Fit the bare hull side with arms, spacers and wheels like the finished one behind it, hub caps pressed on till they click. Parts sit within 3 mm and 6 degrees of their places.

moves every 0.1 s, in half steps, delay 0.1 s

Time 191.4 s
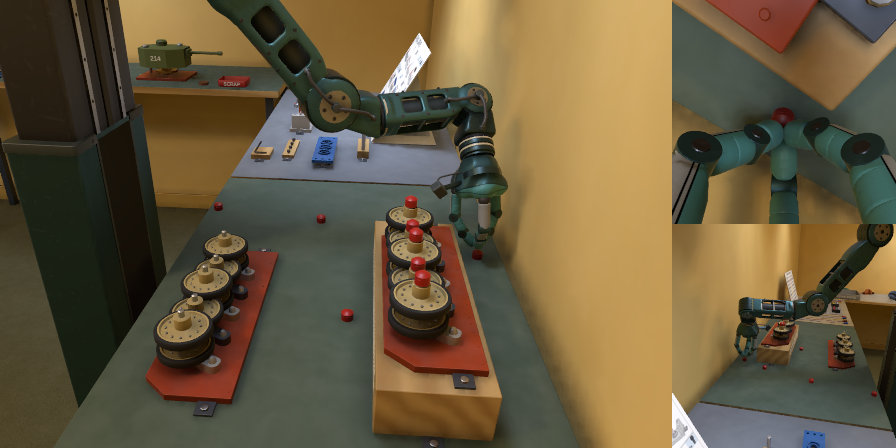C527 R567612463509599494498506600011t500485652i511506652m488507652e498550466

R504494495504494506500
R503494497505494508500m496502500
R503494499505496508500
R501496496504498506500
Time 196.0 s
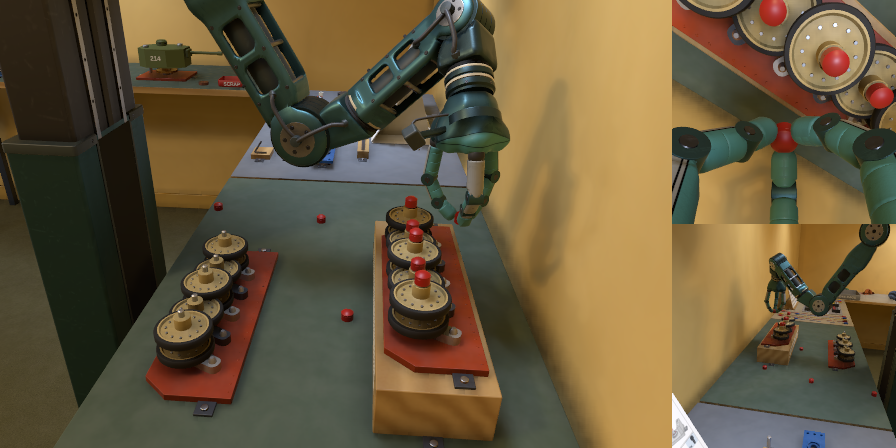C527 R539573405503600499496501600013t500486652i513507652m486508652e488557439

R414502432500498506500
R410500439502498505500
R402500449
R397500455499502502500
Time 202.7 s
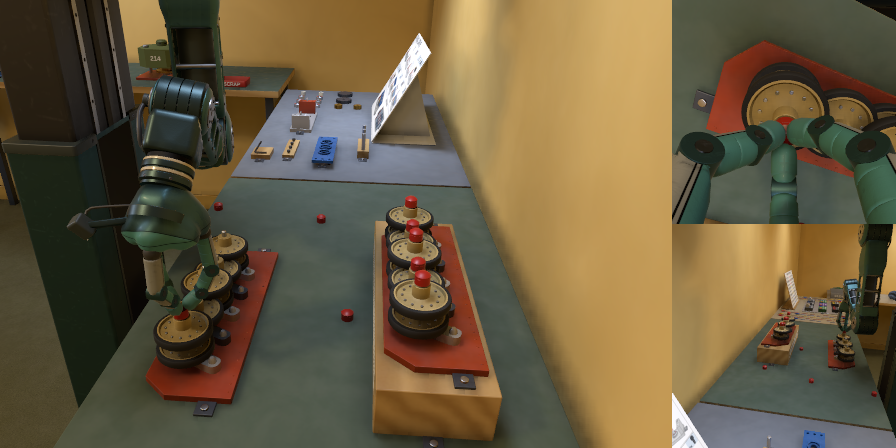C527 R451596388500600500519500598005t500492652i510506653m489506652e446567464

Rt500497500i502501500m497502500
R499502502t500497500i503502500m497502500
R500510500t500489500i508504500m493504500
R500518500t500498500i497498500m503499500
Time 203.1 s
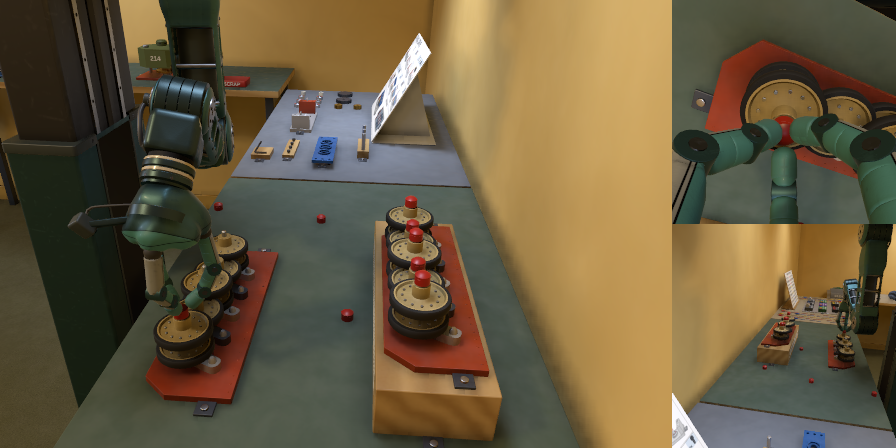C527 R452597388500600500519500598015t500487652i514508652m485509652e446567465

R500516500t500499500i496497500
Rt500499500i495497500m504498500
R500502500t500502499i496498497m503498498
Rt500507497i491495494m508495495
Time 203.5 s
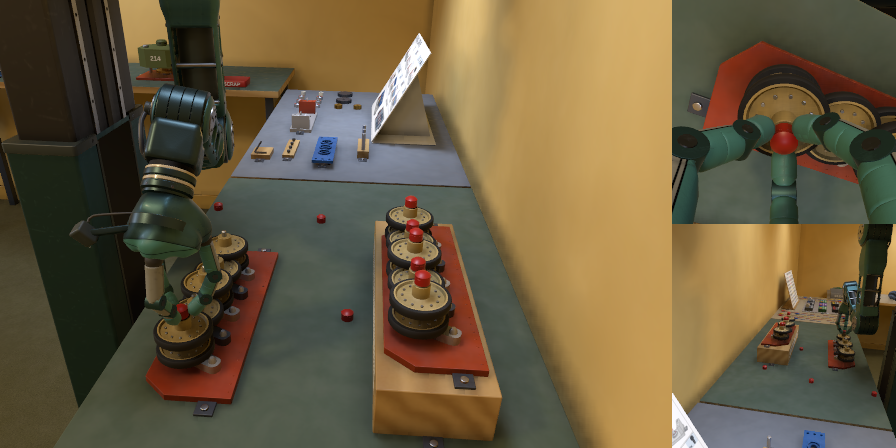C527 R451599388500600500519500598016t500483652i513508654m485508653e446567466

Rt500512495i486492491m513492492
Rm513492492
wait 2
R500498500t500508496i488493493m511494494
R500496500t500506497i490494494m508495495
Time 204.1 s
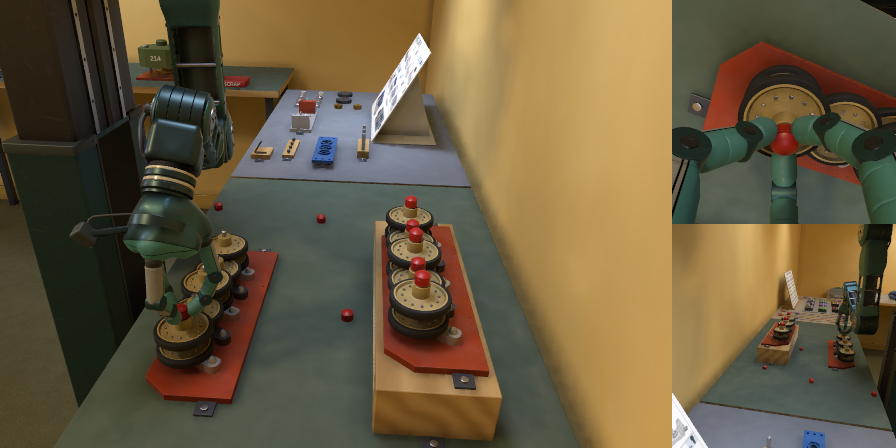C527 R452599388500600500519500598014t500486652i513507653m486508652e446567466

R500494500
R500494500i491494495
Rt500508496i490494494m511494494
Rt500509496i488493493m512493494
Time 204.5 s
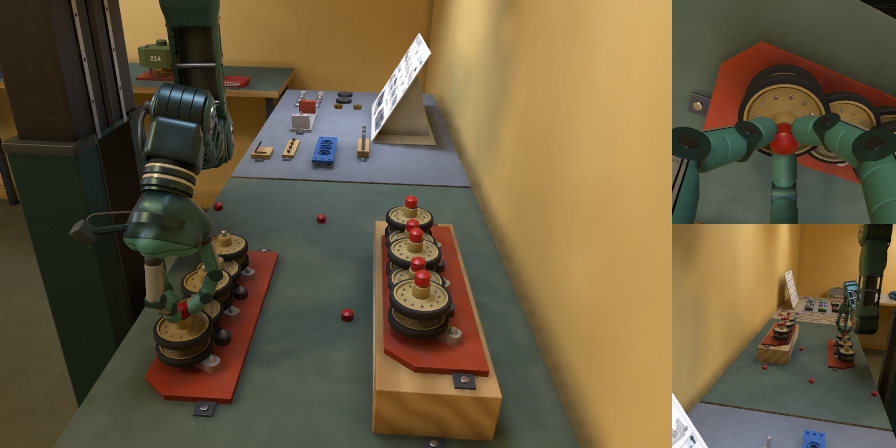C527 R452598388500600500519500598014t500485652i513507652m486508652e446567466

Rt500510495i487492492m513492493
hold
Rt500507497i490494495m510494495
R500502500t500502499i497498498m503498498
R500506500t500499500i501500500m499500500
Rt500499500i501501500m499501500
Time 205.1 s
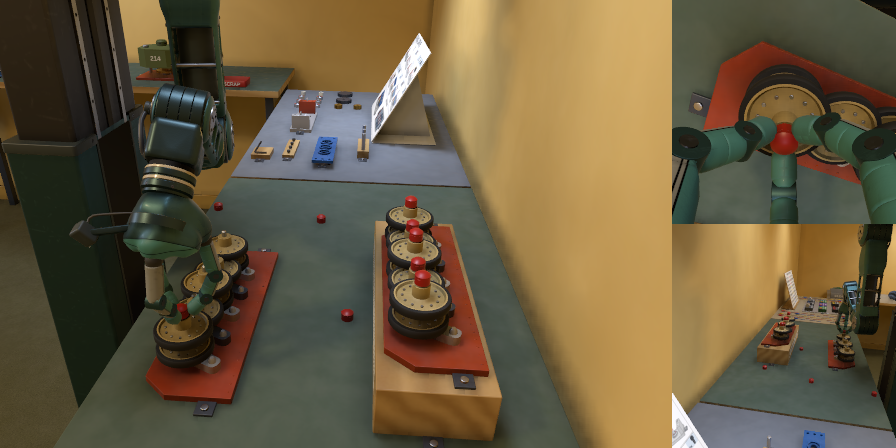C527 R451599388500600500519500598016t500485652i514508653m485509652e446567466

Rt500498500i501501500m498501500
Rt500497500i502501500m498501500
Rt500496500i503502500m497502500
Ri503502500m498501500
Rt500498500
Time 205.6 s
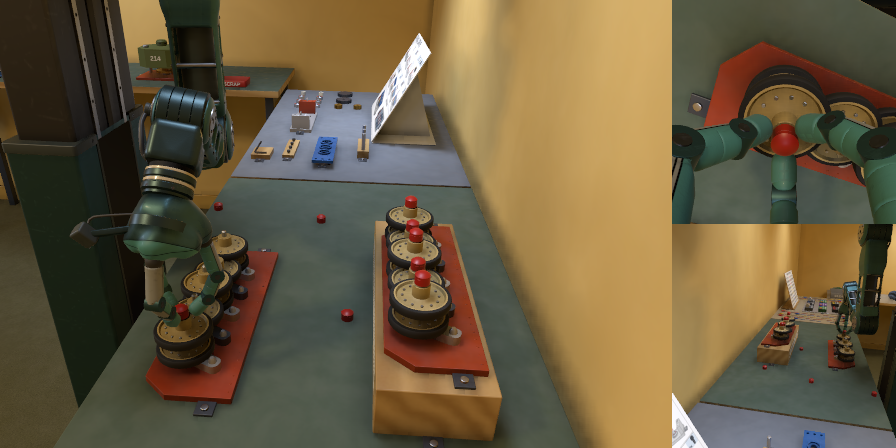C527 R452599388500600500519500598023t500481652i517510653m482510652e446567466

Ri502501500
R502500501t500499500
R511498506500502500500
R521496512
R534496519500504500500
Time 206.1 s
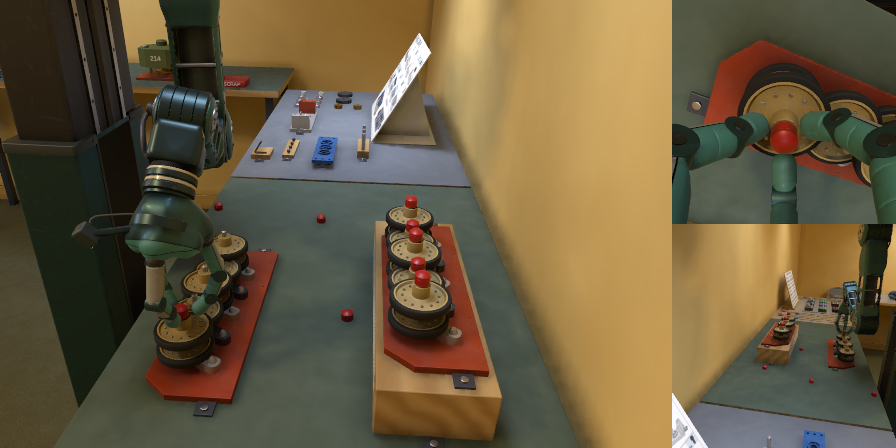C527 R453599389500600500520500598026t500479652i519511653m482511652e445567466

R545494527500508500500
R559490543500510500500
R568488557500512500500
R569488566500512500500
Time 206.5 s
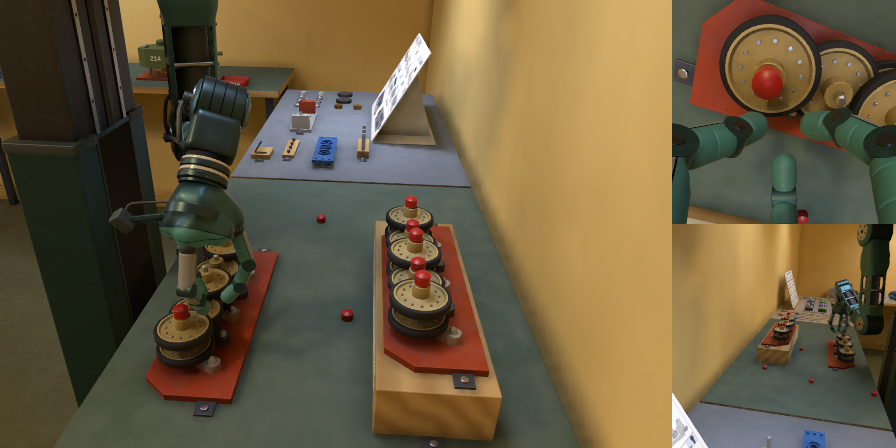C527 R464597397500600500526501597026t500478652i519511653m482511652e439566467

R566490569501510498500t500498500i501501499m498501500
R565494573503502499500
R563498577502492501500i501501500
R565502578502480501500
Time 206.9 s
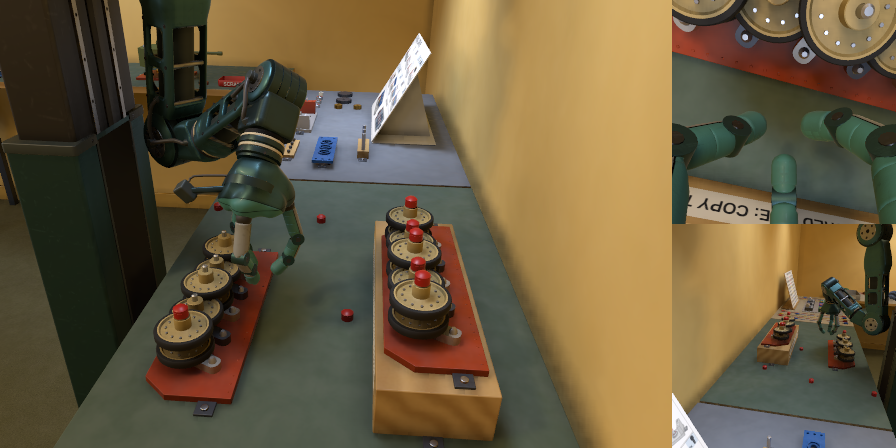C527 R479595412499600499530501595029t500477652i520511652m480511652e433566460

R564506575503468499500
R563504577503460499500
R563502579504454501500
R560500580504450501500
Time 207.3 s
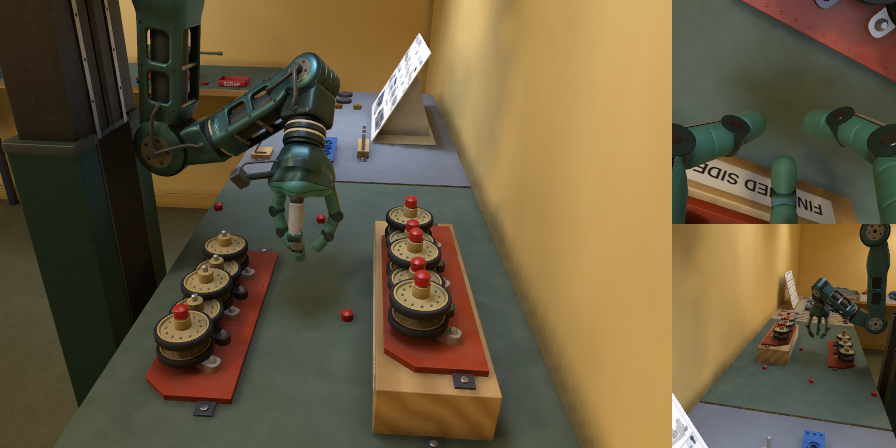C527 R492596429499600498505502600030t500477652i520512652m480512652e436567453

R557500583503446499500
R554498584503446499500
R552496585504448501500
R552498585504448501500
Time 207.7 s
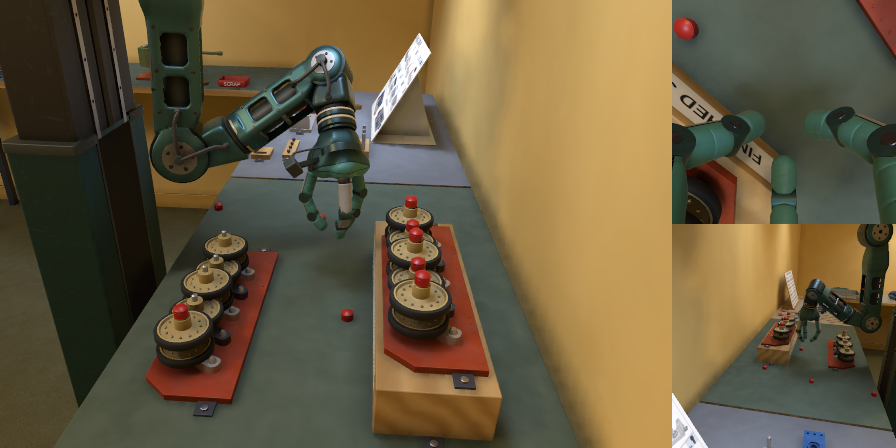C527 R505595447499600498467501594030t500477652i520512652m480512652e443568451

R554500584503450499500
R557504581503452499500
R559512577502456501500
R565522567502462501500
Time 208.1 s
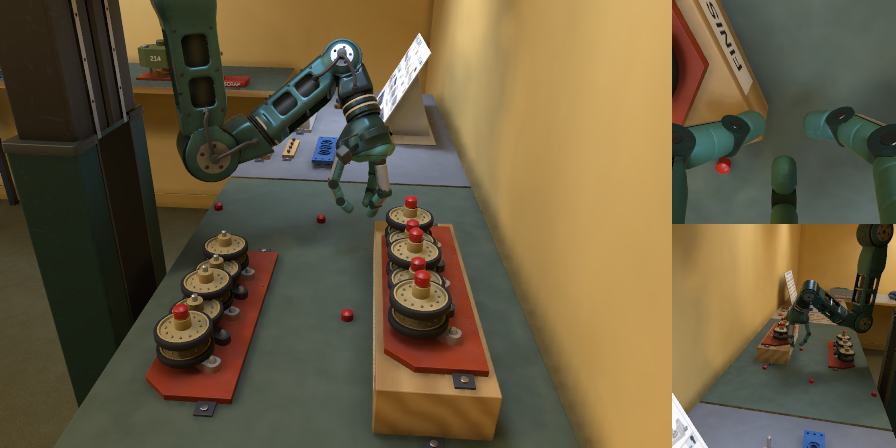C527 R517596465499600499435500576030t500477652i520512652m480512652e454568455

R574532553503468499500
R576542537503474499500
R575548522501482498500
R563544508501488498500
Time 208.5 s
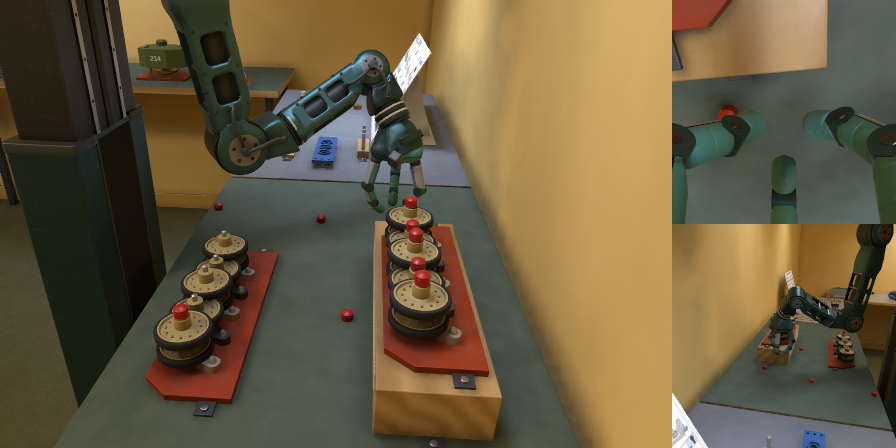C527 R532604476499600499420499559030t500477652i520512652m480512652e464566460

R549536501
R535526498501496498500
R522518498
R511510498
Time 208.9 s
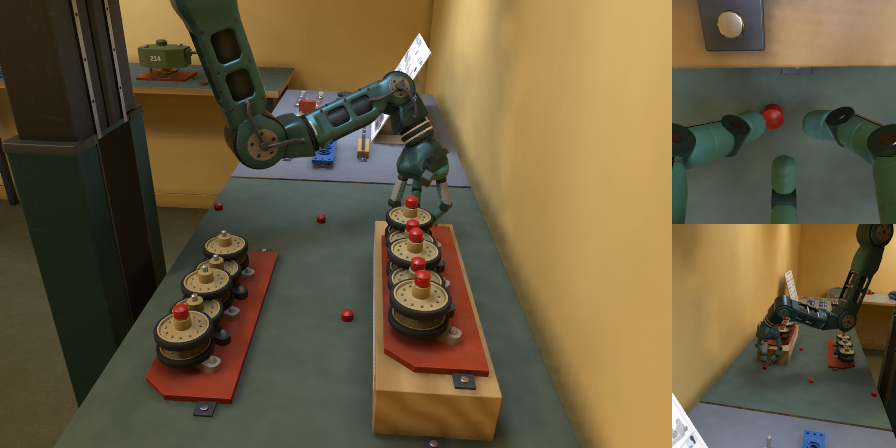C527 R542611477499600499417500555030t500477652i520512652m480512652e469565461

hold
R500500500500500500500
hold
R500502500
R500510500
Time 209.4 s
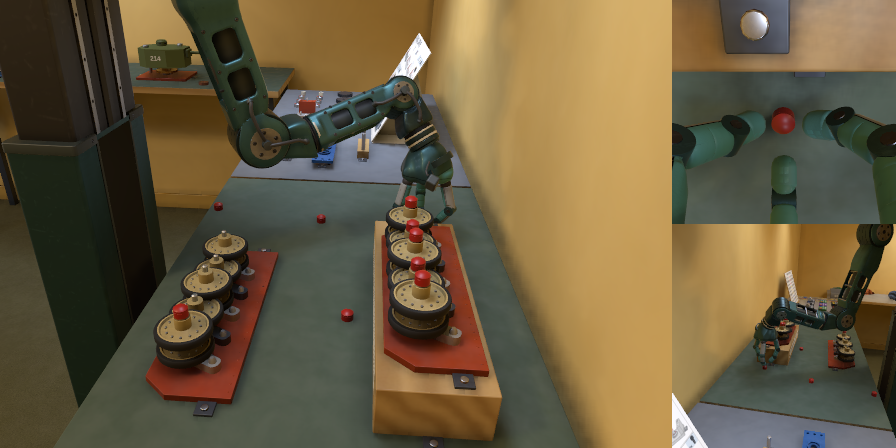C527 R543612477499600499417500555030t500477652i520512652m480512652e469565461

R500518500
R500524500
R500526500t500502500i498499500m502499500
R498520499t500504500i496497500m504498500
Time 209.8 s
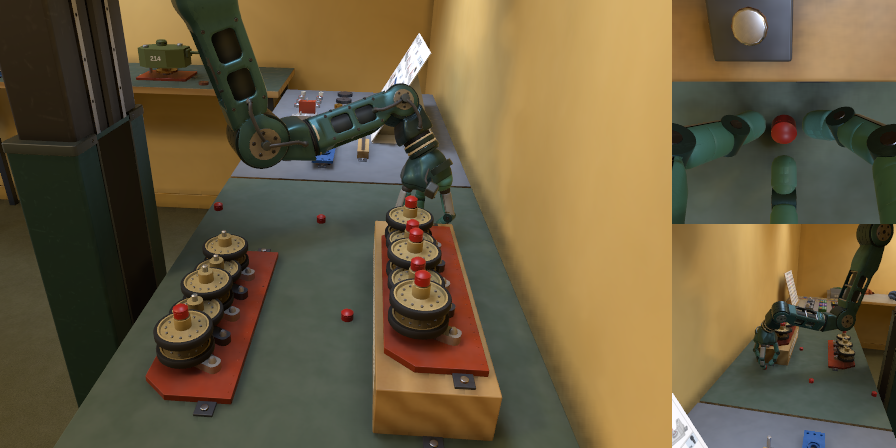C527 R543617477499600499417500555029t500477652i520511653m480511652e468565461

R498510499t500504500
R500504500t500504500i495497500m504498500
Rt500504500i495497500m504498500
Rt500504500i495497500m504498500
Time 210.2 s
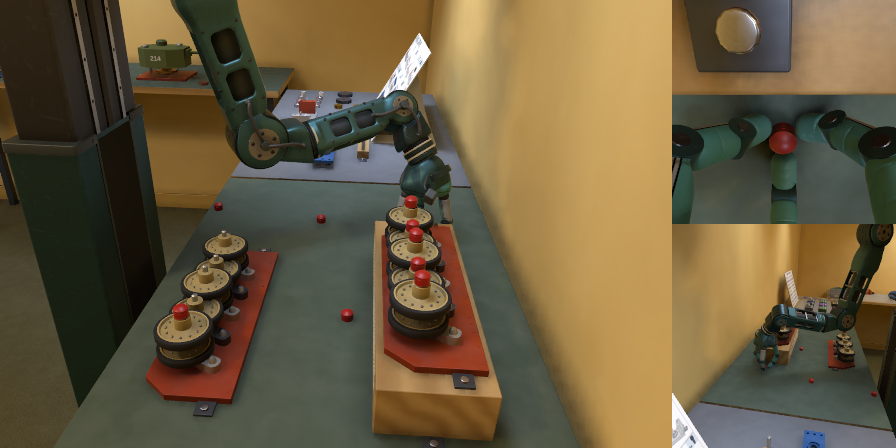C527 R543618477499600499417500555018t500482652i515508653m485509652e468565461

Rt500504500i495497500m504497500
Rt500502499i496498498m503498498
R501500498t500506497i491495495m508495495
R501490498t500510495i487492491m513492492
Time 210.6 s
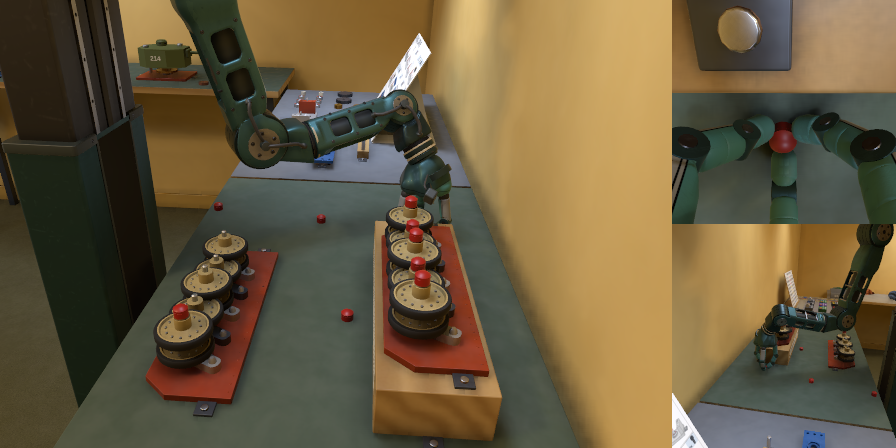C527 R543618477499600499417500555015t500484652i513507653m486508652e468565461

R500476500t500510495i486492492
R500456500
R500442500i488493493
R500454500503500499500
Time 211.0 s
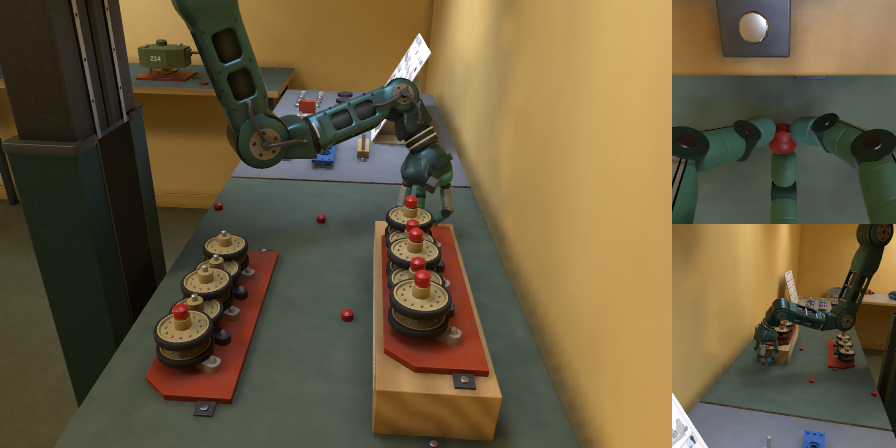C527 R543609477500600499417500555014t500484652i512507652m486508652e469565461

R500472500m513492493
R500488500
hold
hold
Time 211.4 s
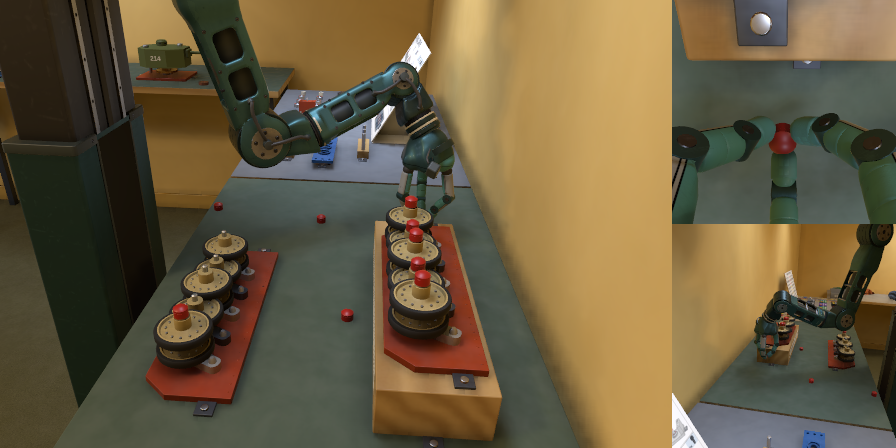C527 R543606477500600500417500555014t500484652i512507652m486508652e469565462

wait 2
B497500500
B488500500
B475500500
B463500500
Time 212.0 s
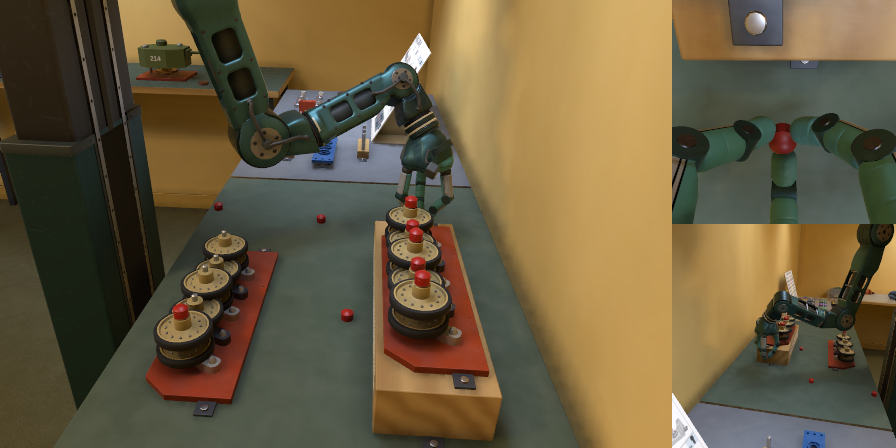C527 R540606477499600500417499555014t500484652i512507652m486508652e464565462

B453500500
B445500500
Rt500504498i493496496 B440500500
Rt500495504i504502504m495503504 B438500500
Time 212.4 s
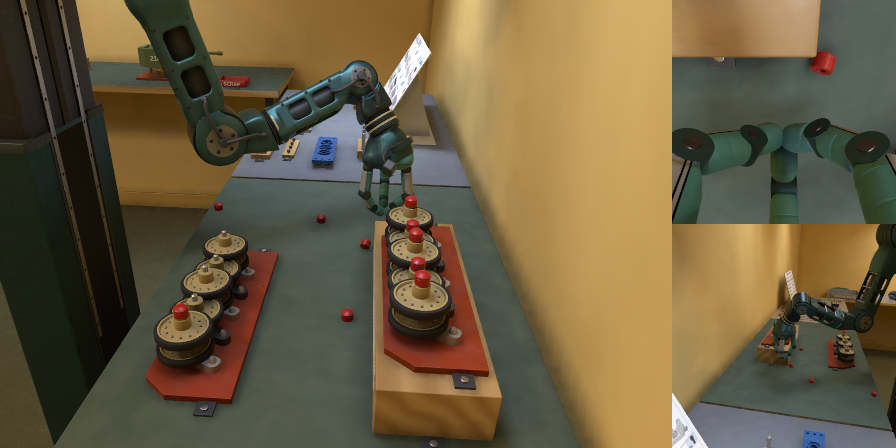C527 R518606479500600500417500555000t500491649i506503649m493504649e441565464

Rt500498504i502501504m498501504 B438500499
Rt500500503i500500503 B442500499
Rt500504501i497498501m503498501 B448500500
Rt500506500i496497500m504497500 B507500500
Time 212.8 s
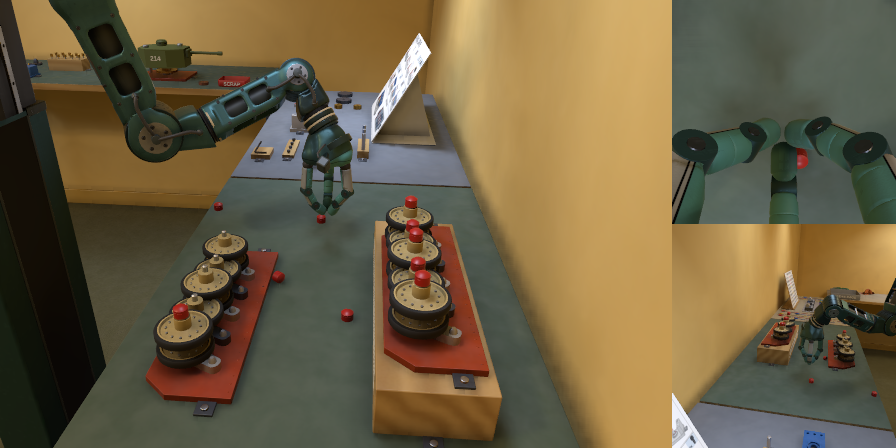C527 R491605481500600500417500555004t500489653i508504653m491505653e415565466

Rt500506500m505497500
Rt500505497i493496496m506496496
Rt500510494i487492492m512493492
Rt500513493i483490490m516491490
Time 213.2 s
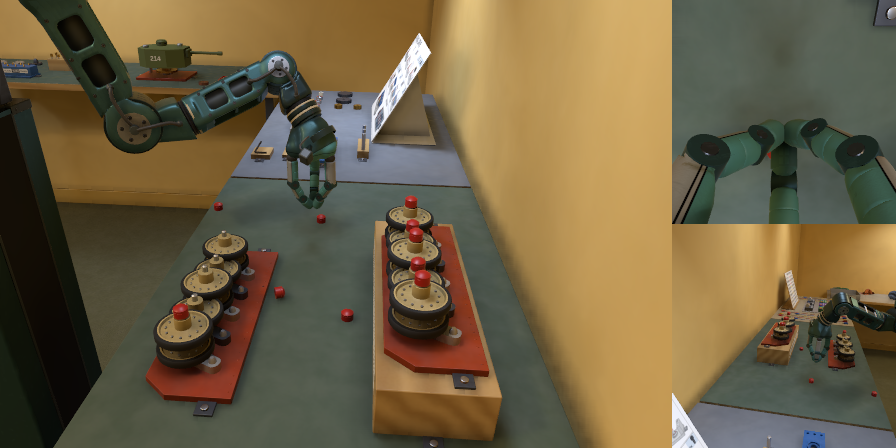C527 R496605481500600501417500555000t500492653i506504654m493504653e426564466

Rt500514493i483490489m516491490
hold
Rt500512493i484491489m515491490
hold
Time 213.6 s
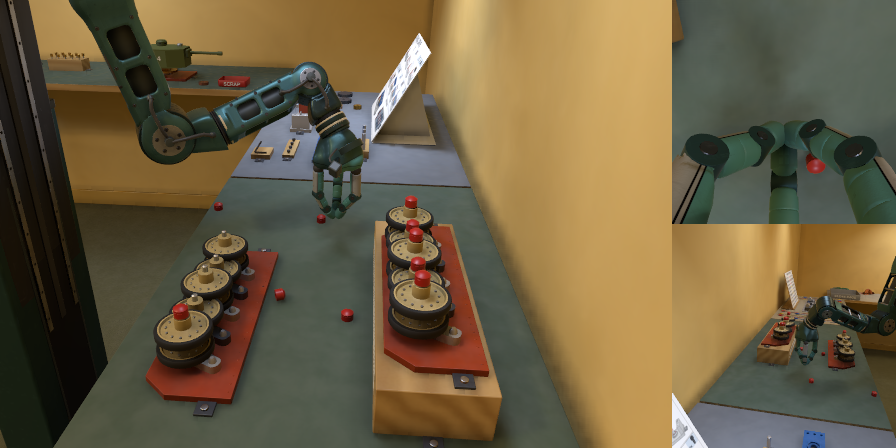C527 R498606480499600500417499555000t500493653i506503653m494504653e421565465

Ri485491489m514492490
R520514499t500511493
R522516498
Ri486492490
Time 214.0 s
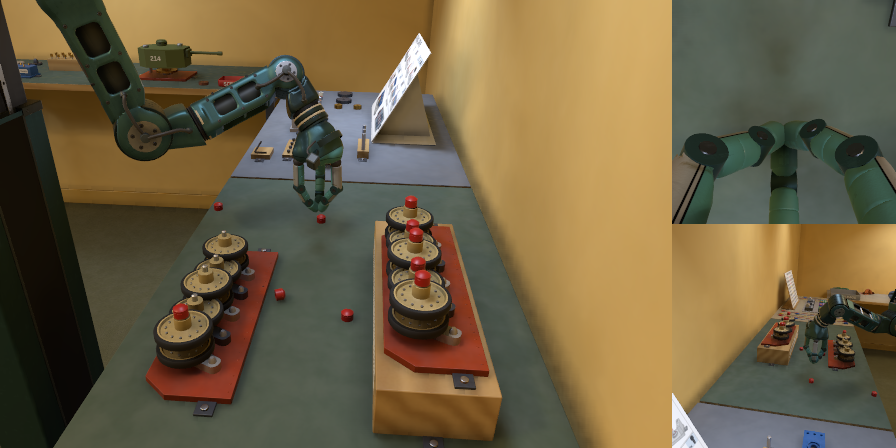C527 R495606481500600500417500555000t500493652i506503653m494504652e422565465

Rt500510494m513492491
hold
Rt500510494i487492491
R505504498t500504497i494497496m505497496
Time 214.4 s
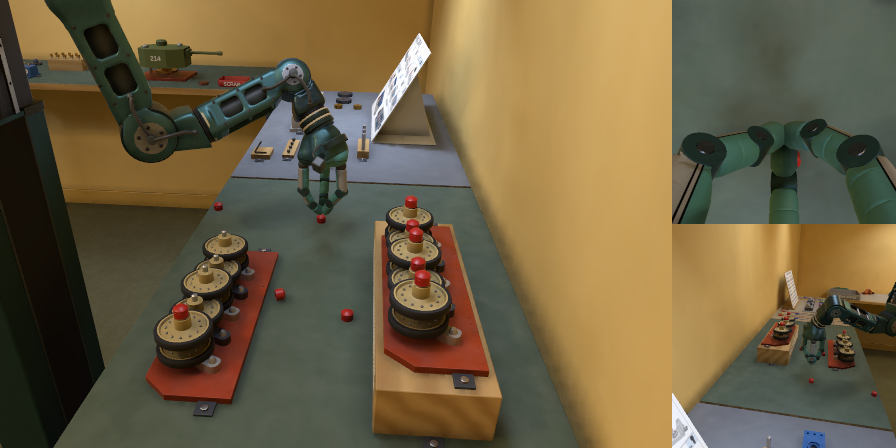C527 R494605481500600500417500555000t500493652i506503653m494504652e422565465

R503504491499506502500t500502498i497498498m503499498
R496500477500516500500t500501499i497499498m502499498
R484498458500530500500t500495500i504502500m496502500
R476498438500542500500t500486500i513507500m488507500
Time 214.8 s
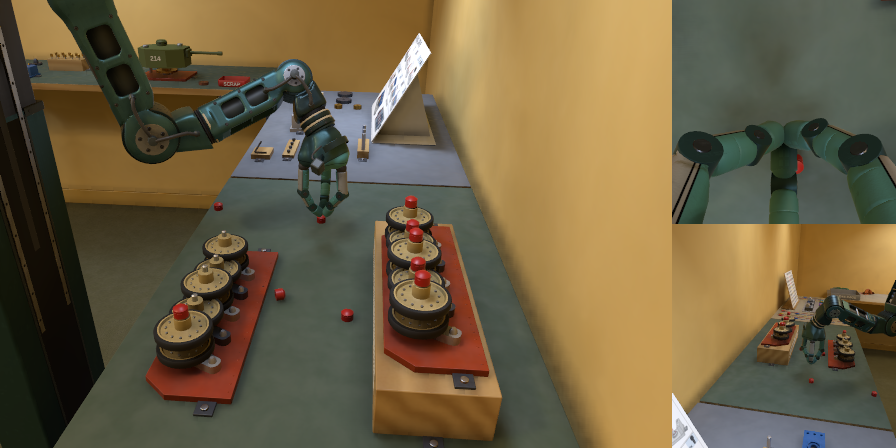C527 R495606477500600501422500562000t500491652i507504653m493504652e421565464

R478500428500550500500t500482500i517510500m484509500
R480500422498554499500m487507501
R478500421497554501500t500494500i507504500
R476500421499554502500m498501500
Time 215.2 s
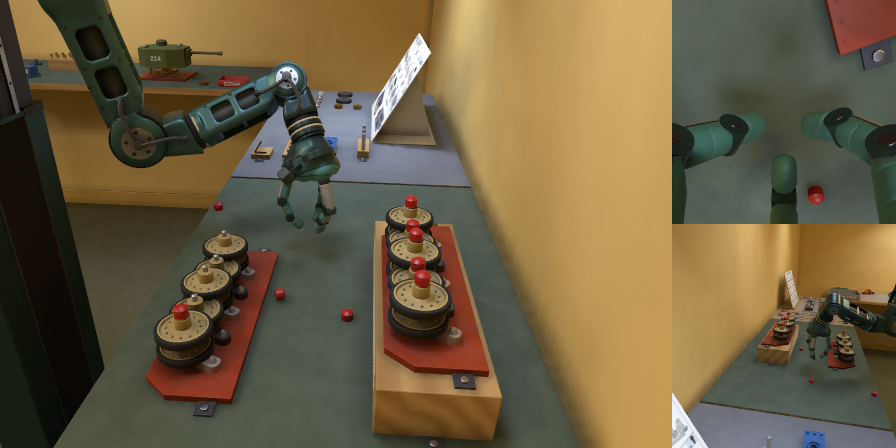C527 R490606461500600500451500587035t500474652i522513652m478513652e419566460

R476500421500554500500t500501500i499500500
R476500421498554499500
R476500421497554501500m501500500
R477500423499552502500
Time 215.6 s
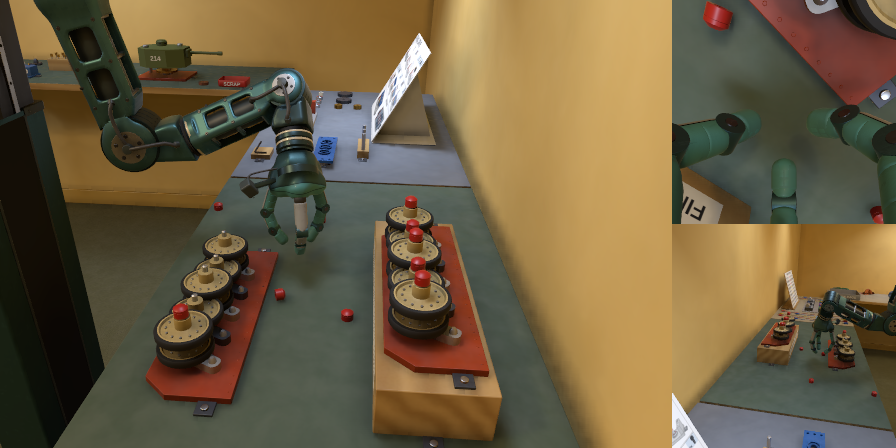C527 R484606443501600500491500600035t500474652i522513652m477513652e419566457

R480504428499548502500
R482510438497542501500t500501500
R487514459498528499500i499499500m501499500
R493516478498516499500
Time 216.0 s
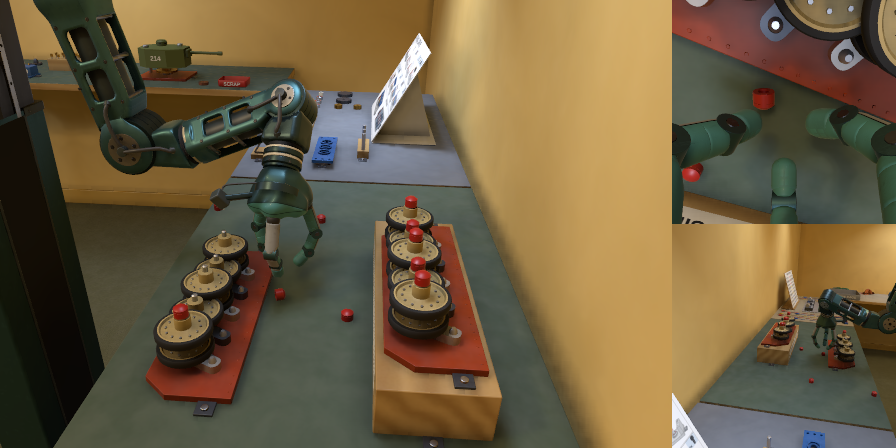C527 R480607429500600500525500597034t500475652i522513652m478513652e421566454

R496510492
hold
hold
hold
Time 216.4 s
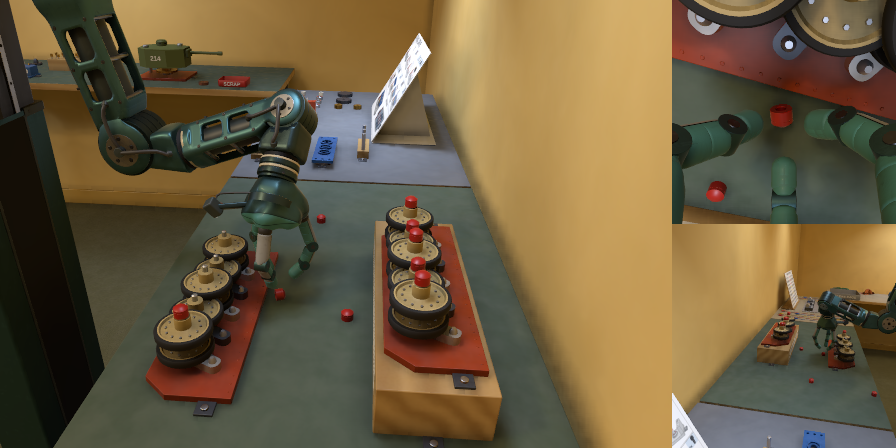C527 R479609427500600499529500596033t500475652i521512652m479512652e420566453

hold
R501510498502506501500
R501518496502512501500
R501524496500518500500
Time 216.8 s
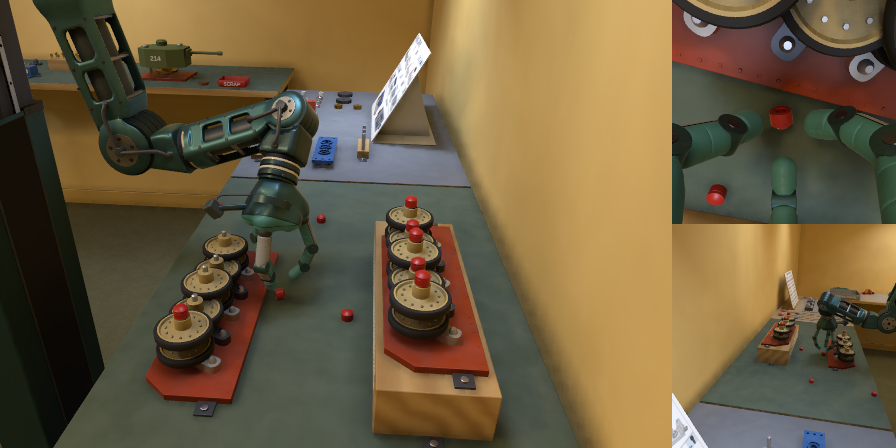C527 R479611426500600500533500594033t500475652i521512652m479512652e421565453

R501526496500524500500
R501526498500524500500
R500522500500518500500
R500518500500510500500
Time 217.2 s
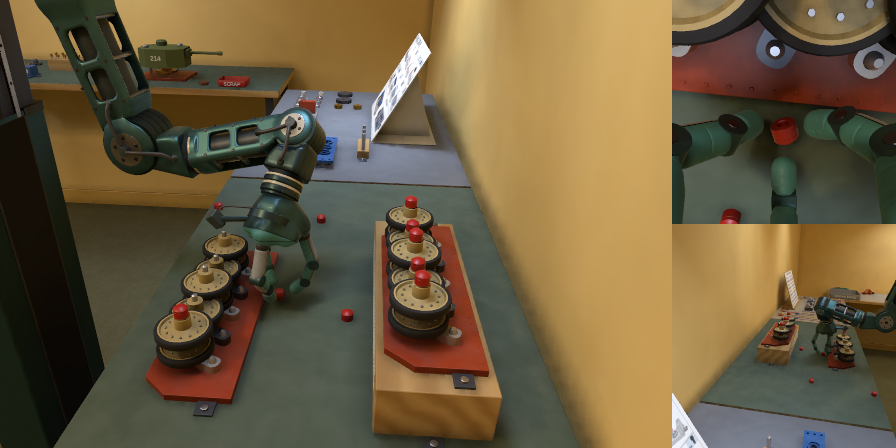C527 R479616426500600500548500588033t500475652i521512652m479512652e423565453

R500512500t500501500i498499500m502499500
R500506500t500503500i496498500m503498500
Ri496498500m504498500
Rt500503500i496498500m504498500
